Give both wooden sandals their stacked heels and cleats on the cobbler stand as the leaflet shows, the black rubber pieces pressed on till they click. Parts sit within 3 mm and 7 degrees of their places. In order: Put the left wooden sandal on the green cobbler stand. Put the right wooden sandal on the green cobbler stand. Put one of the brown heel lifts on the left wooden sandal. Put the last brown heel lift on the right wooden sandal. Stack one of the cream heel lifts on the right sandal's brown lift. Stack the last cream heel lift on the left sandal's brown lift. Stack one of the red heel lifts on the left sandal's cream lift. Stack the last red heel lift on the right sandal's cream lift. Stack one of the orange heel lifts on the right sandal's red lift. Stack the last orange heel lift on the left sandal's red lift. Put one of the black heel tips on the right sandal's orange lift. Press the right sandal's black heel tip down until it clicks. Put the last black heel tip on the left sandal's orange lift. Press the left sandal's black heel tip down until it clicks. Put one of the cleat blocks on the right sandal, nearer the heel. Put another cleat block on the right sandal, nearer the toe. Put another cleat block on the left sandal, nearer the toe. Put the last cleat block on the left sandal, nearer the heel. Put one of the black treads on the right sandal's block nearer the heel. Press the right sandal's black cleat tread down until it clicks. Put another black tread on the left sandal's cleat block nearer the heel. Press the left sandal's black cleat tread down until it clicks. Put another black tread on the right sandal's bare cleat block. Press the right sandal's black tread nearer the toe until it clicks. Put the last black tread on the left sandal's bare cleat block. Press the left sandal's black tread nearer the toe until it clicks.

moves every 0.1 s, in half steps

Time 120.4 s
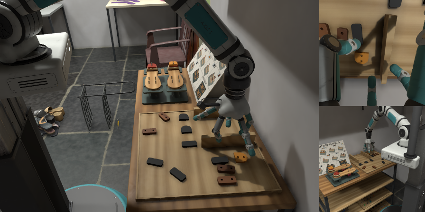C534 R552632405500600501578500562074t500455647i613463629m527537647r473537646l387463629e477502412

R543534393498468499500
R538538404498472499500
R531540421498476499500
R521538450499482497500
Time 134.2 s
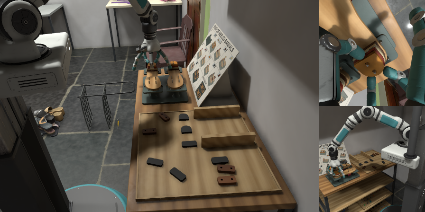C534 R485634547500600500498500600045t500467633i593470643m518524632r482523632l407469643e443499487

Rm501501501
hold
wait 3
R499496497
R499494497
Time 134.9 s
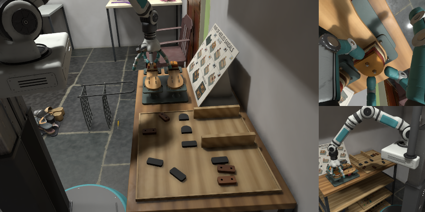C534 R485633547500600500498500600047t500467633i593470643m519525633r481524632l407469643e443499487

R500486496i501500499l499500499
R501472491i510497494m500501500r500502501l490497494
R507466472t500500501i514495491m501501501l488497493
R519466441i512496492r500502501l485496490
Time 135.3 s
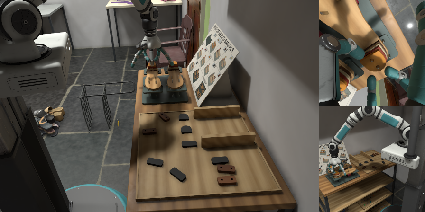C534 R487628543500600500498500600048t500467633i603466637m519526633r481526633l397467637e443495485

R527472411500498500500i508497494l489497492
R535480390500496500500i506498496m500501500
R538490381i505499497l496498497
R540498377498496499500i504499497
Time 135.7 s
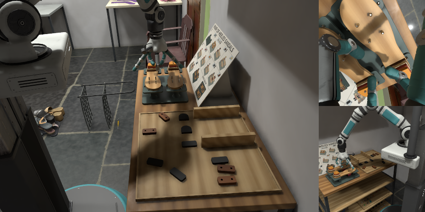C534 R494625520500600501496499600049t500467634i611464631m519526633r481526633l388463630e447485474

R538504378
R538508378498496499500l499500499
R538510378
R540512377500496500500
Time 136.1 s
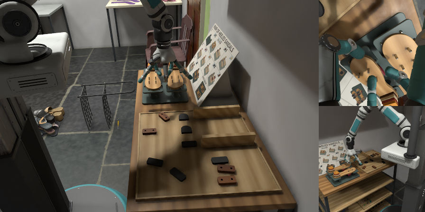C534 R502627494500600500494500600049t500467634i612464630m519527633r481526633l389464631e453481462

R539516379
R539520379498496499500
R537524380
R537528380498498499500
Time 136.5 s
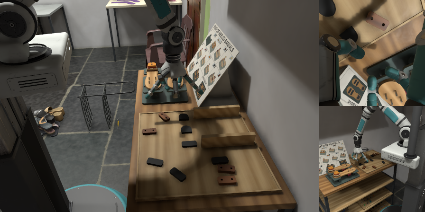C534 R511632468500600500491500600049t500467634i612464630m519527633r481526633l389464631e460482450

R537534383500498500500
R538540385500496500500
R533546394498496499500
R528554410
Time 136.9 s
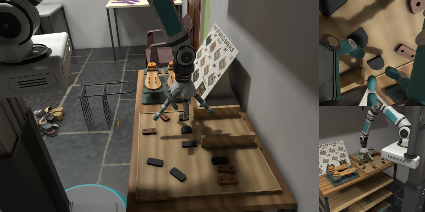C534 R518642445500600501488499599049t500467634i612464630m519527633r481526633l389464631e469488437

R520552435
R511546462
R505530484498498499500
R500512496
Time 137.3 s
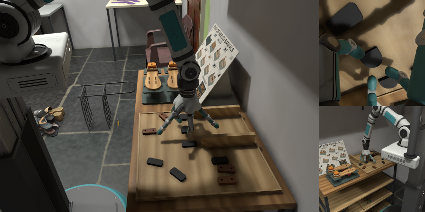C534 R520650437500600500488500599049t500467634i612464630m519527633r481526633l389464631e475497432

hold
hold
hold
R497514501500502500500
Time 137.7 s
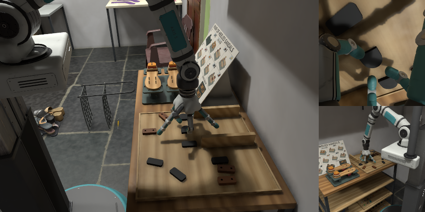C534 R520651438500600500488500599049t500467634i612464630m519527633r481526633l389464631e475497432

R499526502t500502499m499498499r501499500
R499530502t500505499m497496499r503496500
R500522500
R497512498m497496500r503496500
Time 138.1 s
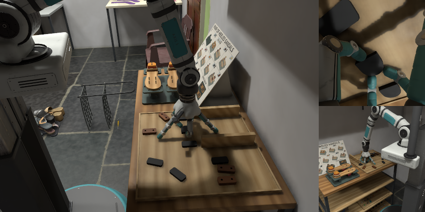C534 R520656438500600500488500599041t500472633i612464630m517523632r484523633l389464631e477501433

Rm497496500r503495500
Rm497496500r503496500
Rt500499500m500500499r500499500
Rt500504498m499499499r501499499l499500499
R499498497t500506497i496501503m499499498r501498498l502501502
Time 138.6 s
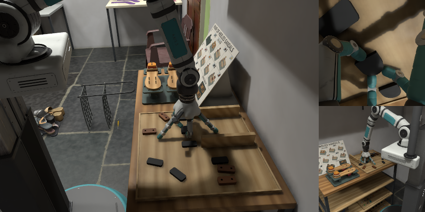C534 R520656438500600500488500599038t500471633i612464630m516521632r485521633l389464631e477502433

R498490499t500506498i494502506l505501504
R498482499t500504499i494502505m498498499l506502505
R498474499i494502505l505502504
R498472499i494502505l505502504
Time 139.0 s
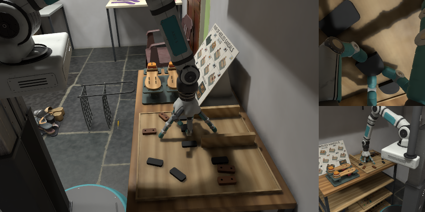C534 R520654438500600500488500599037t500473633i606466635m515522632r485521632l395466636e476499433

R499480497i494502505r502497498l505501503
hold
R498498499i499500500l503501502
Rl505502503
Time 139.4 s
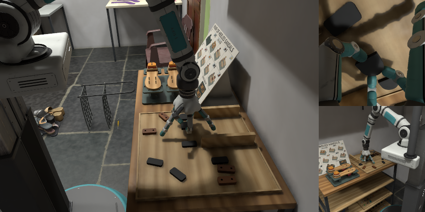C534 R520651438500600500488500599037t500473633i600467640m515521632r485521632l400467639e475497432

R498498499
hold
R497490501r502498499l503501502
R497476505
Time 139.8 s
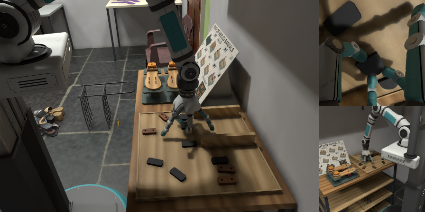C534 R520651438500600500488500599037t500473633i597468642m515521632r485521632l405469642e475497432

R493458519
R489444542
R484440570
R481446591
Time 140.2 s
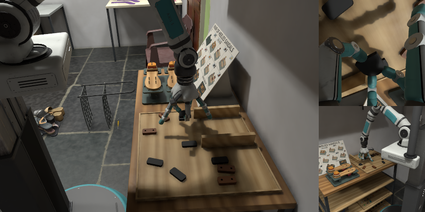C534 R518640447500600500488500599037t500473633i597468642m515522632r485521633l406470643e469489437

R479452606
R478460611
R480466612
R484470614
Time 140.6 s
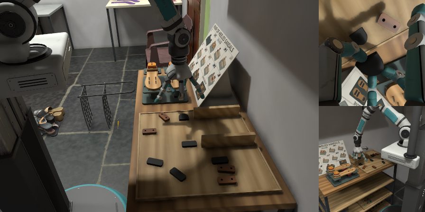C534 R515632471500600499488501599037t500473633i597468642m515522633r485521633l406470643e462484449

R484474616
R486478617
R489482617
R491484616
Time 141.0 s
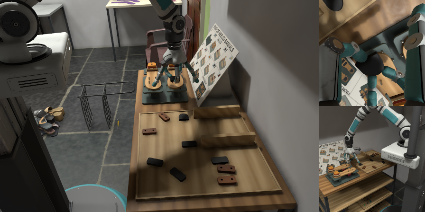C534 R512627496500600499488501599037t500473633i597468642m515522633r485521633l406470643e457486461

R493486617
R498488617503502499500
R499492618
R500496617
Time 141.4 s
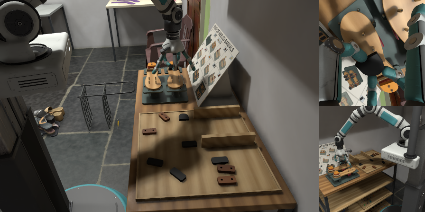C534 R512625522500600499489501599037t500473633i597468642m515522633r485521633l406470643e455493473

R502500610
R503504600
R502508578
R503514550
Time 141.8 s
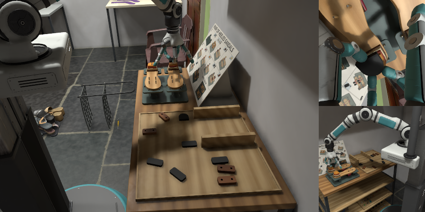C534 R513626544500600499489501599037t500473633i597468642m515522633r485521633l406470643e454506483

R501512526
hold
hold
hold
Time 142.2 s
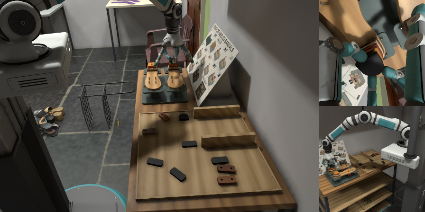C534 R514628547500600500489500599037t500473633i597468642m515522633r485521633l406470643e455510484

hold
R499502497
R499508497500502500500
R499512497
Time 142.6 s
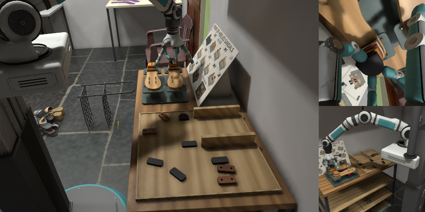C534 R514629547500600500490500599037t500473633i597468642m515522633r485521633l406470643e455511484

R498510499
R498504499
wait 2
Rt500502499i503499498m499499499r501499499
Rt500499500i501500500m500499500r500499500
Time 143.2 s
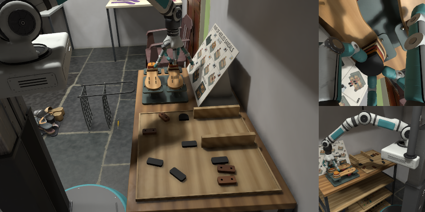C534 R514631547500600500490500600037t500473633i597468642m515522633r485522633l406470643e455512485

Rm500501500r500501500
Rt500499500m501501500r499501500
Rt500499500
Rt500499500m501501500r499502500l499500499
Rt500496500i501499499m502503500r497504500l498499499
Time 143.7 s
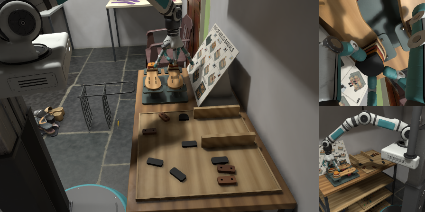C534 R514631547500600500490500600041t500471633i598468642m517523633r484523633l406470643e455512485

Ri502499498m502503500l497499498
Rt500498500i509497494r498502500l490497493
Ri511497491l488496492
Ri511497491l488496491
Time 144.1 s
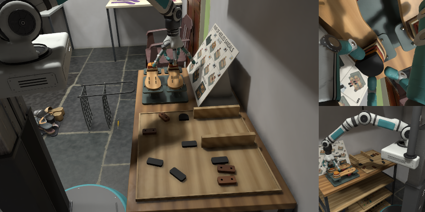C534 R514631547500600500490500600047t500468633i606466635m518526633r481526633l395466636e455512485

Ri508498494l491497493
Ri505498496
hold
R499496497i501500499l497499497
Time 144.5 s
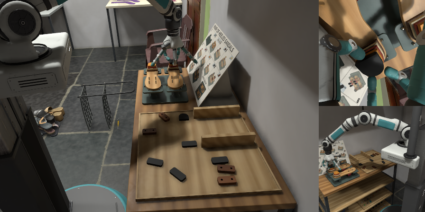C534 R514631547500600500490500600047t500468633i612463630m518526633r481526633l389464631e455512485

R499494497
R499488497
R498478496i502499498l497499497
R498478496i503499497
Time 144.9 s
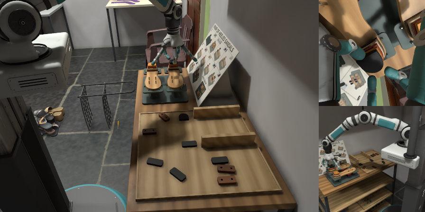C534 R514629547500600500490500600047t500468633i611464631m518526633r481526633l390464632e455511484

hold
hold
Rt500501500i501500499m499498500r501499500l499500499
R498496499t500504500m497495500r503496500
Rt500508500m495493500r505493500
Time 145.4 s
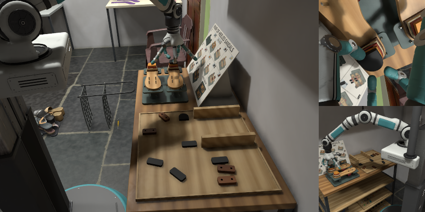C534 R514628547500600500490500600044t500470633i611464631m517524633r482525633l389464631e454510484

Rt500510500i502499498m494491500r506491500l498499498
Rt500509500m493491500r507491500
Rt500509500m493491500r507490500
Rt500505499m497495499r503495499
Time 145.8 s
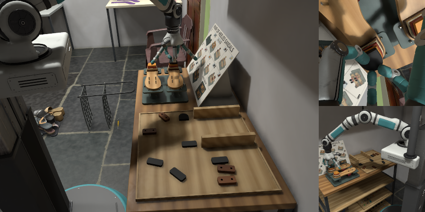C534 R514628547500600500490500600020t500481633i612464630m510514633r490515633l388464630e454510484

Rt500505499m497496499r503496499
Rt500501499r501498499
Rt500503497i499500501m497497497r503496497l501500501
Rt500502500i501500499m500499500r501499500l499500499
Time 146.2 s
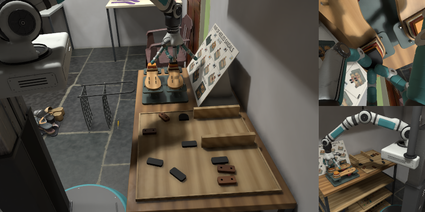C534 R514628547500600500490500600009t500486631i612464630m507510631r493510631l388464630e454510484

Rt500502500i500500499m499499499r501499499l500500499
Rt500503498i498501502m497497498r502497498l502501502
Rt500500501i502499498m500501501r500500501l498499498
R498498496t500501500i503499497m499500500r501499500l498499498
R498504496t500499502m500501501r500501501l497499497
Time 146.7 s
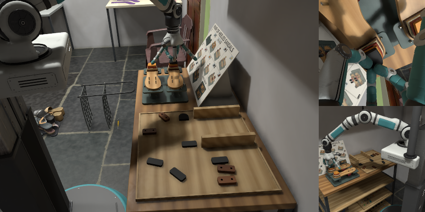C534 R514628547500600500490500600007t500488631i611464631m507509632r493509632l389464631e454510484

R498510496r501500500
R499512497t500502498i501500499m498498498r502498498l499500499
R499512497t500500501i503499497m499500501r501500501l498499498
R498518496t500501500i503499497m499500500r501500500
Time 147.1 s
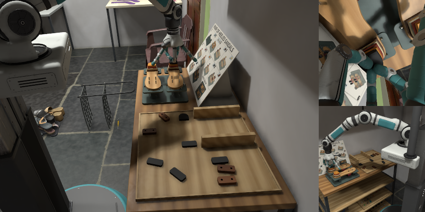C534 R514629548500600500490500600006t500489631i609465632m507508631r493508631l390464632e455511485

R496522495t500502499i501500499m498499499r502499499l500500499
R496528495t500504498i497501502m496497498r503497498l504501503
R497530493t500504498i494502505m496498498r503497498l506502505
Ri495502504m496499499r503498499l505502504
